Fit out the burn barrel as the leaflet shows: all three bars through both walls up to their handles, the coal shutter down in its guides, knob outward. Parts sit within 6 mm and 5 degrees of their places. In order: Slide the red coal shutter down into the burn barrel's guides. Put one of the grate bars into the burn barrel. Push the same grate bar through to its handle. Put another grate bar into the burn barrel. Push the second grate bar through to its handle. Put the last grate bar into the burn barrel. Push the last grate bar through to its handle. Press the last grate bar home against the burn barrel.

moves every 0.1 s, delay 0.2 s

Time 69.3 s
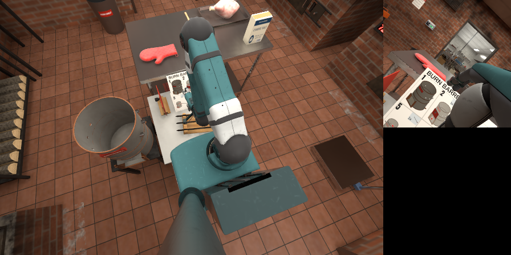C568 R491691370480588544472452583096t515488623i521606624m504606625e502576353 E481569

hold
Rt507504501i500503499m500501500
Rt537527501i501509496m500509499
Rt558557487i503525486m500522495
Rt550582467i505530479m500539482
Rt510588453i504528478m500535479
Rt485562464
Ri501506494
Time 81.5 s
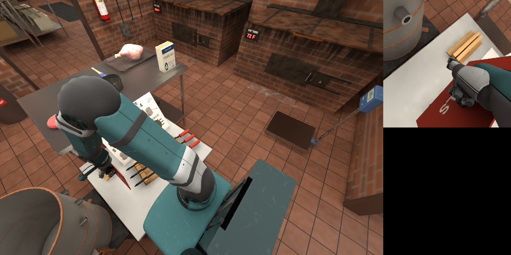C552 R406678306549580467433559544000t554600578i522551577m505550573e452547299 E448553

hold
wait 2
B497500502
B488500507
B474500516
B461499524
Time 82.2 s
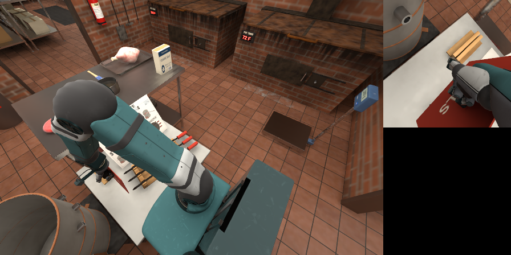C552 R407679305550580467433560544000t554600578i522551577m505550573e452547298 E447552

B450499532
B442498536
R500498500 B436498539
B434498540
B435498539
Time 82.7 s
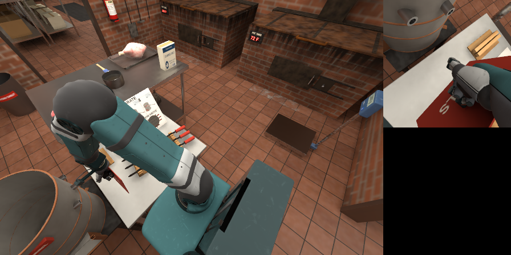C552 R406678305550580467433559544000t554600578i522551577m505550573e454547296 E447552

B440498537
B447498533
B457499526
B469499518
R499498503 B483500509
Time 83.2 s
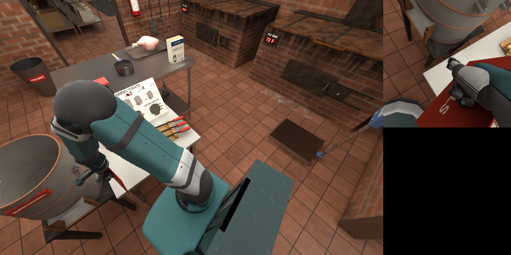C552 R406678305549581467433559544000t554600578i522551577m505550573e452547298 E447553

B496500506
B506500511
B514500525
B520500539
R499498499 B527501551
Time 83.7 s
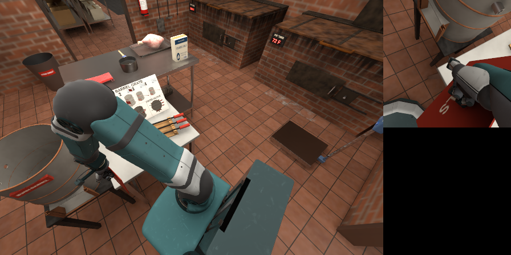C552 R406678305549581467433559544000t554600578i522551577m505550572e450547299 E447552

B532501562
B536502570
B539502576
R500498499 B541503579
B542503580
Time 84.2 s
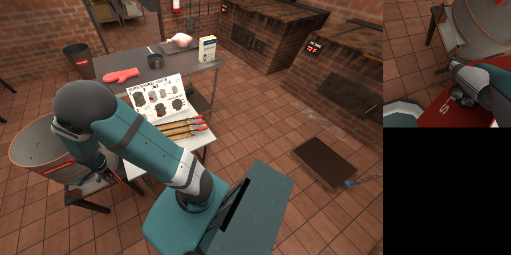C552 R406678305549581467433559544000t554600578i522551577m505550573e449547298 E447552

B541503579
B539503573
B536502568
R500498501 B531502558
B526501549
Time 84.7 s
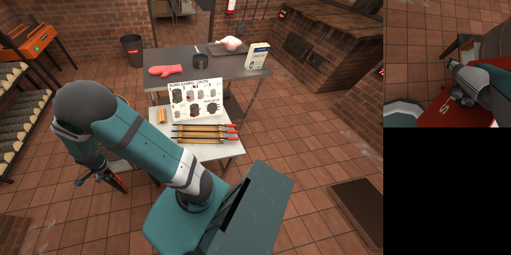C552 R406678305549580467433559544000t554600578i522551577m505550572e449547299 E447552

B519501537
R501498501 B512501523
R501498501501500501500 B505500510
R501497501
R501497501
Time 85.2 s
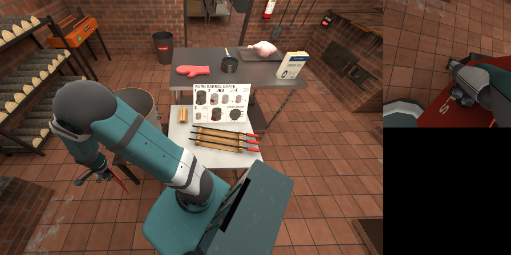C552 R406678305550580467433559544000t554600578i522551577m505550572e451547299 E447552

hold
hold
hold
R501503514502494503500
R502509530503487505500
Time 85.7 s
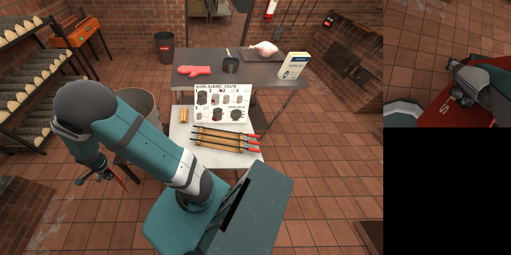C552 R406678305549581467433559544000t554600578i522551577m505550572e451547299 E447552

R503514543505481507500
R503517549506477507500
R503518552508477507500
R504518553509477507500
R504519554510479506500
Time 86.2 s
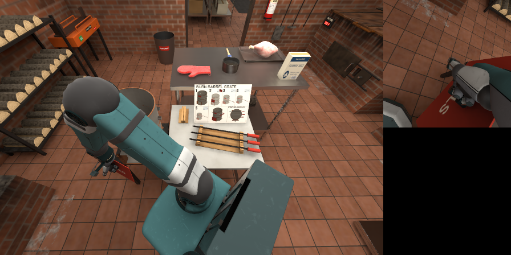C552 R407685324549586486418551525000t554600578i522551577m505550572e449552310 E447552

R504519553510481505500
R503519549509485503500
R502517544507490502500
R501514535505495501500
R500511525503498501500
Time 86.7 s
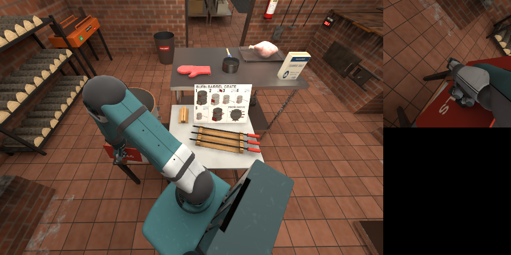C552 R408696351544589514410544504000t554600578i522551577m505550572e447561323 E447552

R500505513m501500498
hold
R499497500
Rm500500498
R498499499
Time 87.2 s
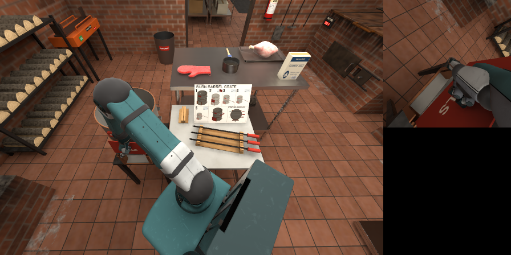C552 R409701360543589517410543502000t554600578i522551577m505549572e446564327 E447552

R498505501500499500500
R497512503500497500500
R497515503500498500500
R498513501
R500510499
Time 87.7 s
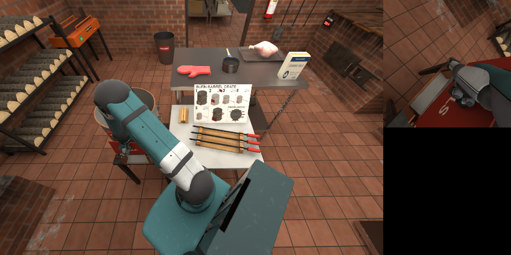C552 R408705361544588518410544500000t554600578i522551577m505549572e444569329 E447553

R501509498
R502507499
R502507499
R501508498
R500509498
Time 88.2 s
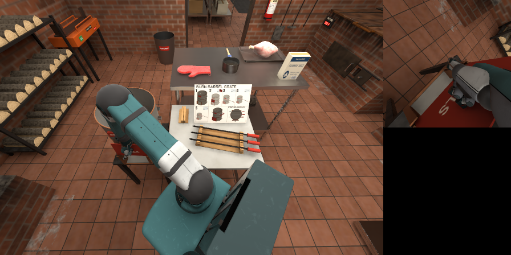C552 R409711362544588518411545500000t554600578i522551577m505549572e443573331 E447552

R499510499
R499509499
R499505498
hold
hold
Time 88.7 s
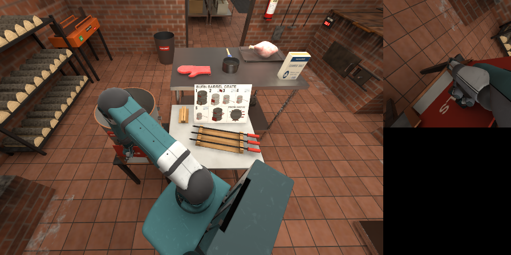C552 R409717362544588518411545500000t554600578i522551578m505549572e441577332 E447552

hold
R497505500500500500500t501500500i500500499m500500501
R494510500500500501500t505498501i500504508m500501511
R492513500501501502500t508497502i500508513m500512524
R492512499t508497502i500512515m500518526
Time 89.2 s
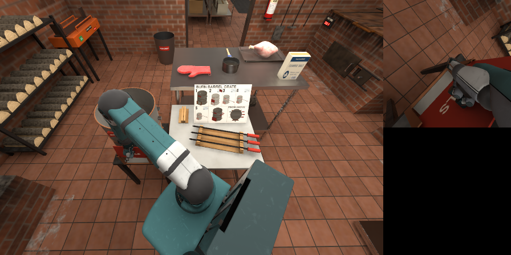C552 R408719362544588518411545500000t555600578i522552580m505549575e440579333 E447553

R494514499501500502500t506497501i500511510m500518519
R495515499501500502500i500511508m500514511
R494518500i500509505m500513507
R495521499m499510504
R496523499
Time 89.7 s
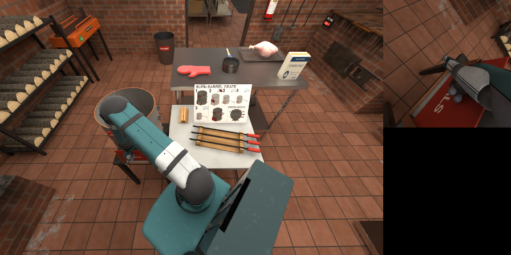C552 R405727362543589519410543501000t564596580i522569600m505570604e437587334 E447552

R496523499i500499499m499500499
R496521499t499500500i500497498m500497498
R496517499t498501500i500496498m500496497
R498514498t496502499i500496497m500495497
R500513498t494503499i500496497m500495497
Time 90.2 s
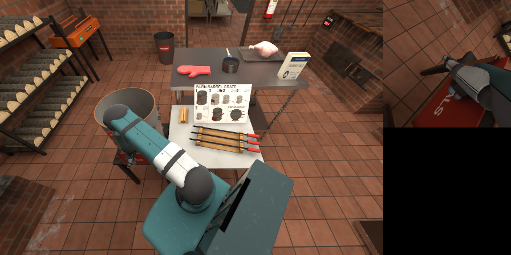C552 R404739361542589519410543501000t563596580i522569599m505572604e434597336 E447552

R500508498t494503499
hold
Rt499500500
R500500500t507497501i500501501m500501502
R500500498
R500500485499500501500m500501501
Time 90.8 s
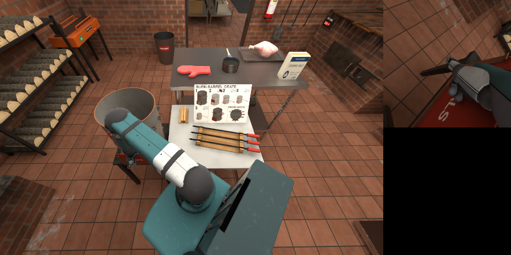C552 R404742361542589519409542501000t557599578i522565596m505568601e433600336 E447553

R502499471499501501500i501514508m500516509
R511496462498503502500i501514508
R522492463498507502500
R536486476498512502500i500504501
R547482490498516502500
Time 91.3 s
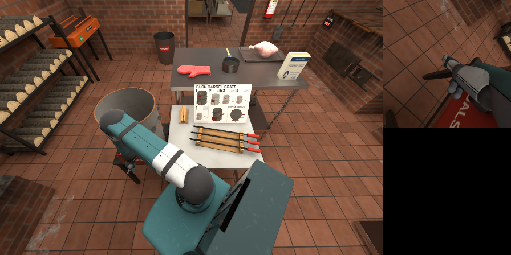C552 R407741349540590516409540503000t564596580i523578605m505582611e431595331 E447553

R552480500498518502500
R553479505499518502500
R553479510499517501500
R553479514500517501500
R553480518501517501500
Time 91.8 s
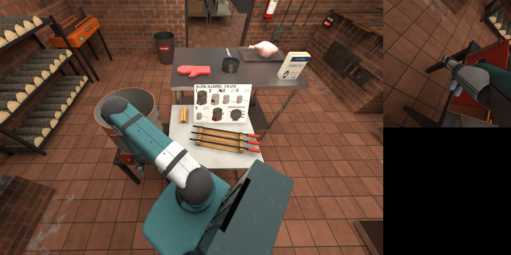C552 R434730346539592501412536531000t564596580i523580605m505584611e442583338 E447552

R552480521501517501500
R552481523501517500500
R552483525501517500500
R553484526501517499500
R553485526501517499500
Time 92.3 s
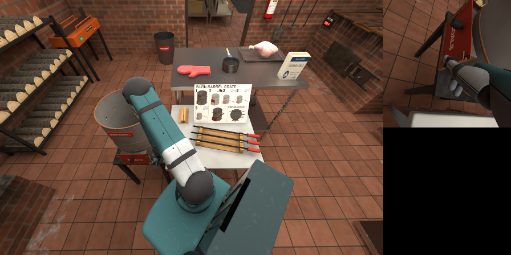C552 R459720355535593491426534558000t564596580i523580605m505584611e462573349 E447553

R554486526501517499500
R555487526501517499500
R555487525501517499500
R555487524502517499500
R556488523502517499500
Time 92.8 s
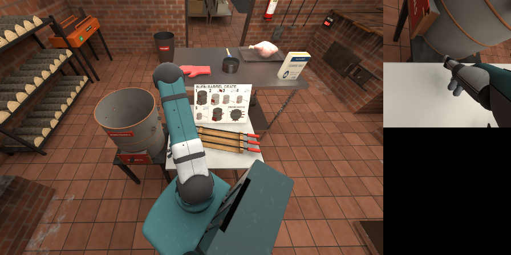C552 R482714365532593483445533576000t564596580i523580605m505584611e487566354 E447553

R556488523501517499500
R556488524501517500500
R556488524502516500500
R556488524502516500500
R555489525502516500500
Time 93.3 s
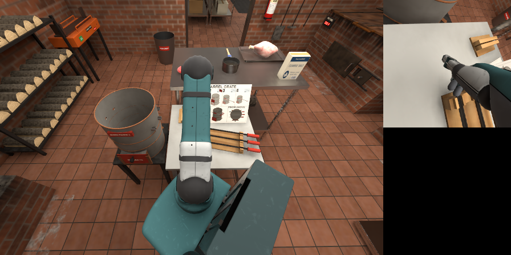C552 R511707378525594475474531591000t564596580i523580605m505584611e508561351 E447553

R555492525502516501500
R555495525502517501500
R555498524502517501500
R555501523502516502500
R555506522501516502500
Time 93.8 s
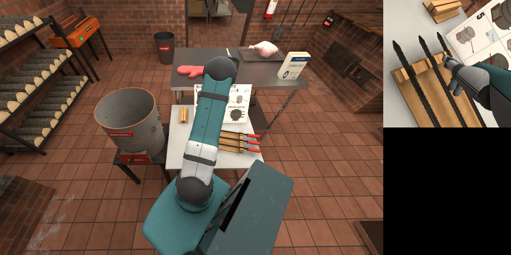C552 R535703390516595472499528596000t564596580i523580605m505584611e523562349 E447553

R555511521500517503500
R554514518500517503500
R551515516500516503500
R541513513500512502500
R529510509500508502500
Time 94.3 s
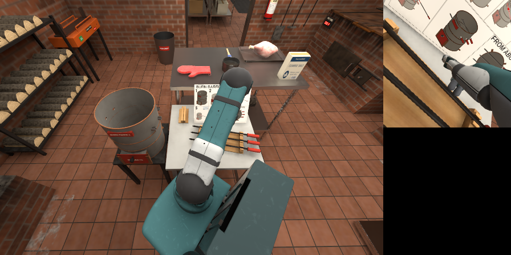C552 R562708400502595470526529592000t564596580i523580605m505584611e538574351 E447552

R515506504500504501500
R506502501501502500500
hold
hold
R499513499
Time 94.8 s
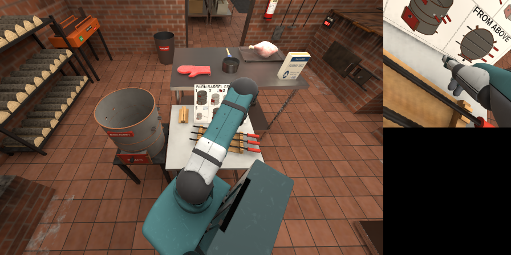C552 R572712404496595470535530589000t564596580i523580605m505584611e542579351 E447552

R499525498
R498526494499499500500
R498518490
R497508485496500502500
R497500485493500504500
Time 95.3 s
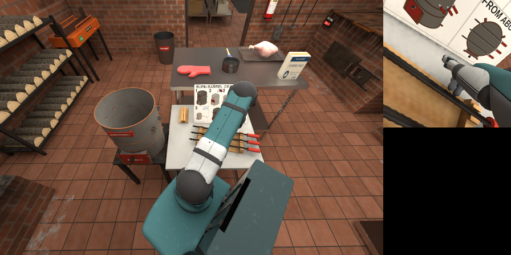C552 R572720402496595469535530589000t564596580i523580605m505584611e543586353 E447552

R499497491494500504500
hold
hold
R500500500
Ri500487493m500486492
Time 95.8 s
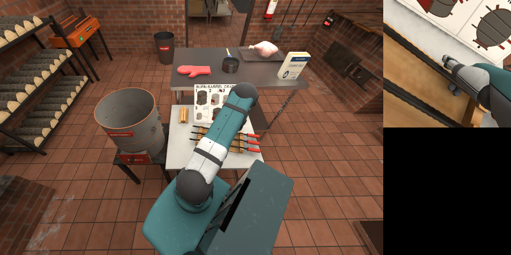C552 R571721397492592462533538586000t564596580i523580605m505584611e544585353 E447553

hold
Ri500499500m500487492
Ri500506503m500488490
Rm500490490
Ri500496497m500497498
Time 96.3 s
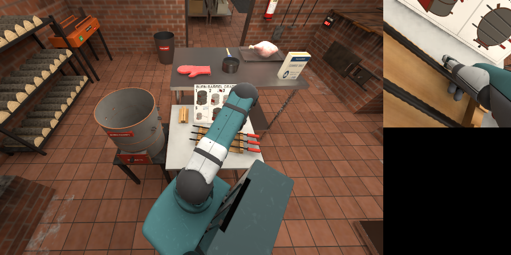C552 R571721397492592462533538586000t564596580i523575603m505568601e544586353 E447552

Rt499501500m500497497
Rt497501500i499493496m500496496
Ri499493496m500495495
Ri500493495m500495494
Rt496502499i500493495m500495494
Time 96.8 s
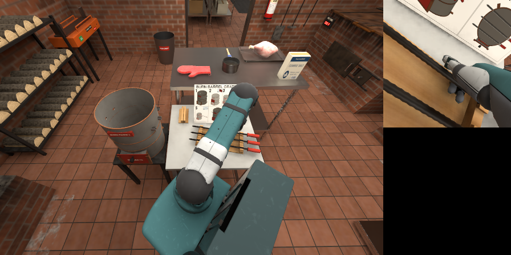C552 R571721397492592462533539586000t562597579i522568599m505562595e544586352 E447553

Rt496502499i500495496
Rt495502499i500496496m500497495
Ri500496496m500497495
Rt497501499i500496496m500497495
Ri500496496m500497495
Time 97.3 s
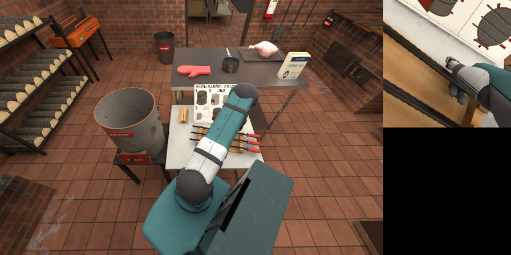C552 R571721397492592462533539586000t556599578i523560592m505557587e544586353 E447552

Ri500497496m500498495
Rt499500500i500497496m500498495
R499497501i500497496m500498495
Ri500497496m500498495
R500498501i500497496m500498495
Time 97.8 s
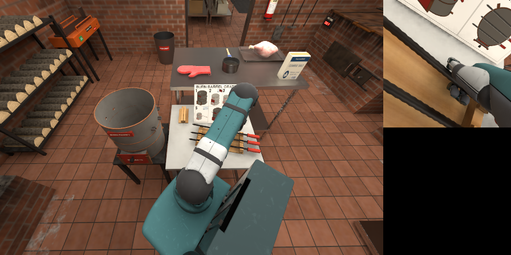C552 R571721397492592462533539586000t554600578i523555586m505554581e544586353 E447553

Ri500498496m500499495
Ri500498496m500499496
R499491500i500498496m500499496
R499477500i500498496m500499496
R491466497499498500500i500498496m500499496
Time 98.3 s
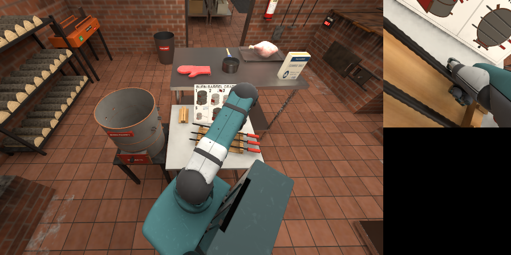C552 R571720397492592462533539586000t554600578i522552580m505552575e544585352 E447553

R475461492496495502500i500499496m500500496
R461465488493493504500i500499496m500500496
R452472487492492505500i500499496m500500496
R448479486491491505500i500499496m500500496
R446482485491491505500i500499496m500500496
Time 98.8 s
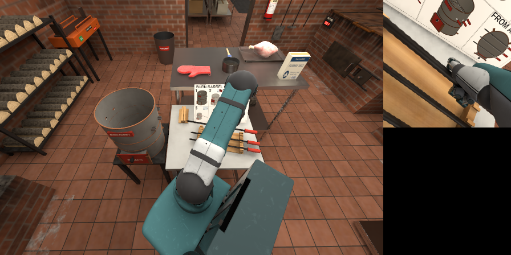C552 R557703392492588454524547585000t554600578i522550574m505552569e535569349 E447553

R445485486491491504500i500499496m500500496
R444488488493493503500t502499500i500500496m500500496
R451492492495495502500i500500496
R462495496497498501500t504499501i500500496m500501496
R476498498t507498502i500500496m500501496
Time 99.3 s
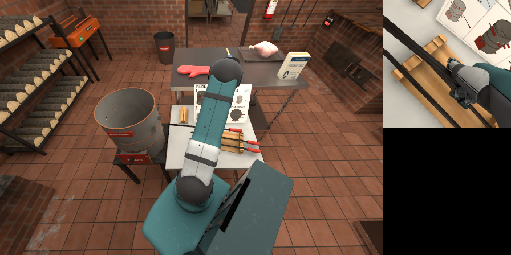C552 R528696385494581441508559580000t555599578i522549568m505551565e521561349 E447552

R489499500t508497502i500500496
R497499500500500500500t506497501i500500496m500501496
Rm500501496
Ri501500496m500501496
Rm500501496
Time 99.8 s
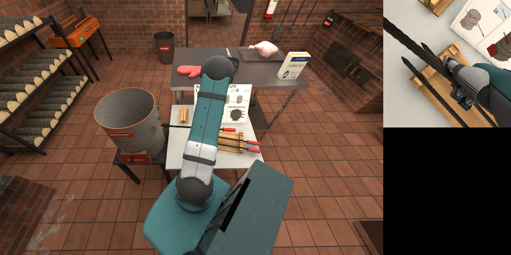C552 R524696385494580440508560580000t563597579i522548563m505550563e517561349 E447553

Ri500501497m500501496
R500500500i500501497m500501496
Ri500501497m500501496
Ri500501497m500501496
R500499500i500501497m500501496
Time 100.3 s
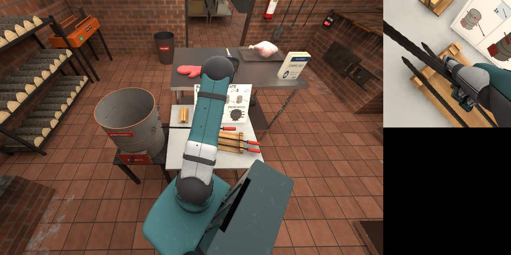C552 R524696385494580440508560579000t564596579i523548560m505548560e517561349 E447553

Ri500501497m500501496
Ri500501497m500501496
Ri500501497
Ri500501497m500502496
Rm500502496
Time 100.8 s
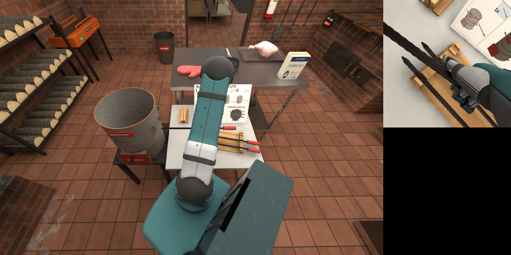C552 R524697385494580440508560579000t564596579i523547558m505546557e517561349 E447552

hold
Rm500502496
hold
hold
hold
